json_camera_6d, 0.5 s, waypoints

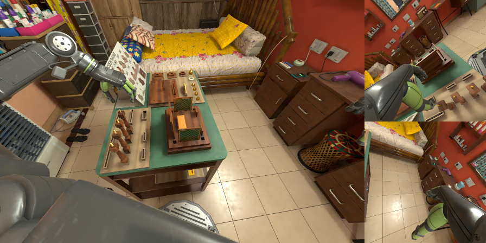R 425 3 304, 0 64 77, 55 -64 54, 96, tips 15 -12 123, 21 106 124, 4 106 125, -13 107 122, -28 104 102. L -246 -91 519, 0 64 77, -99 10 -8, 60, tips 15 -9 124, 23 -85 126, 6 -84 125, -10 -40 67, -21 -39 60. Base. Head 18 50. Camera 1354, 0 -64 -77
{"right": {"position": [0.425, 0.003, 0.304], "rotation": [-0.836, -0.423, 0.351, 0.549, -0.638, 0.539], "gripper": 0.096, "thumb": [0.015, -0.012, 0.123], "index": [0.021, 0.106, 0.124], "middle": [0.004, 0.106, 0.125], "ring": [-0.013, 0.107, 0.122], "little": [-0.028, 0.104, 0.102]}, "left": {"position": [-0.246, -0.091, 0.519], "rotation": [0.134, 0.759, -0.637, -0.991, 0.105, -0.083], "gripper": 0.060, "thumb": [0.015, -0.009, 0.124], "index": [0.023, -0.085, 0.126], "middle": [0.006, -0.084, 0.125], "ring": [-0.010, -0.040, 0.067], "little": [-0.021, -0.039, 0.060]}, "base": [0.000, 0.000, 0.000], "head": [0.314, 0.874]}

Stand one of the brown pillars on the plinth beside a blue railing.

{"right": {"position": [0.425, 0.003, 0.304], "rotation": [-0.835, -0.422, 0.352, 0.550, -0.639, 0.539], "gripper": 0.096, "thumb": [0.015, -0.012, 0.123], "index": [0.021, 0.106, 0.124], "middle": [0.004, 0.106, 0.125], "ring": [-0.013, 0.107, 0.122], "little": [-0.028, 0.104, 0.102]}, "left": {"position": [-0.289, -0.067, 0.552], "rotation": [0.143, 0.753, -0.643, -0.990, 0.105, -0.096], "gripper": 0.061, "thumb": [0.015, -0.009, 0.124], "index": [0.024, -0.085, 0.126], "middle": [0.006, -0.084, 0.125], "ring": [-0.011, -0.040, 0.066], "little": [-0.021, -0.039, 0.060]}, "base": [0.000, 0.000, 0.000], "head": [0.314, 0.873]}
